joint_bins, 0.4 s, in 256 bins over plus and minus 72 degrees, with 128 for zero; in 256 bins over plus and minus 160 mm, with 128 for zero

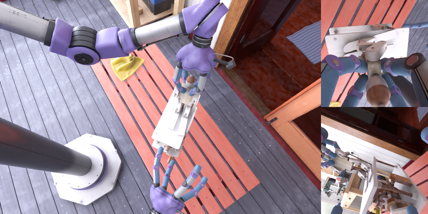R joints 14 5 58 126 -75 113, 666 -83 291, 51 86 0, -33 20 -92, 195, tips 0 -110 179, 109 0 179, 0 109 179, -110 0 179. L joints 47 2 65 137 156 -131, 690 187 430, -10 -35 -93, 32 -90 30, 26, tips 0 23 178, 23 -5 176, 3 -23 177, -22 3 177. Camera 578 -162 1054, 0 40 -92, 100 -1 0

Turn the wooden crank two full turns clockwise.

126 125 121 130 127 118 255 128 128 128 128 128 128 128 128 128 128 128 128 128 128 128 128 128 128 15 128 128 128 128 128 128 128 128 128 128 128 128
